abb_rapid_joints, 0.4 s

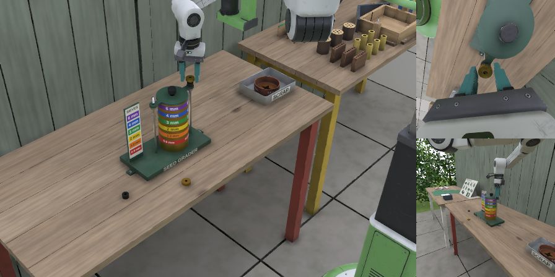R joints 41 96 -111 111 -91 68 -61, 718 76 259, 0 0 -100, 77 63 0, 38. Torso joints 576. Base. Camera -408 1129 1201, 55 -56 -62, -71 -71 1
MoveAbsJ [41.4,96.4,-110.8,110.9,-91.4,68.3,-60.6], vmax, fine, tool0;
g_MoveTo 37.7;
Set_torso [576.0];
Set_base [0.0,0.0,0.0];

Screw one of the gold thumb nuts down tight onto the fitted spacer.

MoveAbsJ [41.5,97.0,-110.7,111.1,-90.7,68.1,-112.6], vmax, fine, tool0;
Set_torso [572.1];
Set_base [0.2,-0.2,0.0];
